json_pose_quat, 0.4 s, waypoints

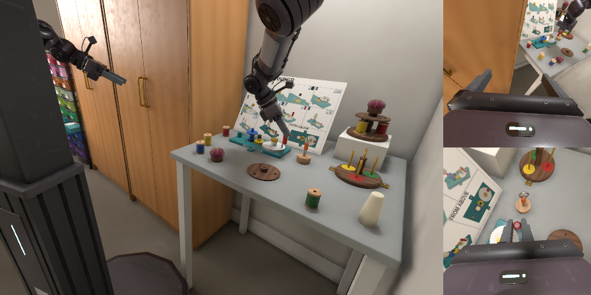R 421 -470 99, 9 -59 -80, -99 -14 0, 17. L 373 194 226, 49 -72 -49, -80 -59 8, 110. Base. Camera -342 -480 347, 87 29 -40, 33 -94 5
{"right": {"position": [0.421, -0.470, 0.099], "rotation": [0.206, 0.715, -0.623, 0.240], "gripper": 0.017}, "left": {"position": [0.373, 0.194, 0.226], "rotation": [0.256, 0.781, -0.370, 0.433], "gripper": 0.110}, "base": [0.000, 0.000, 0.000]}

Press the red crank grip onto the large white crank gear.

{"right": {"position": [0.449, -0.465, 0.092], "rotation": [0.201, 0.726, -0.611, 0.243], "gripper": 0.000}, "left": {"rotation": [0.256, 0.780, -0.371, 0.434]}}
